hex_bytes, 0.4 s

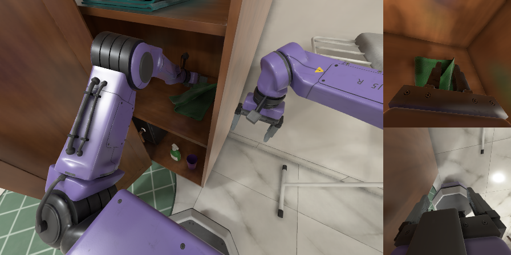R 191 346 282, 0 100 0, 88 0 -47, 94. L 58 391 678, 68 45 58, 71 -22 -67, 30. Camera 1018, 0 76 65, 100 0 0

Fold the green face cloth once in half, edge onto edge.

80080180080080080100061F6E13B092761F889AF6
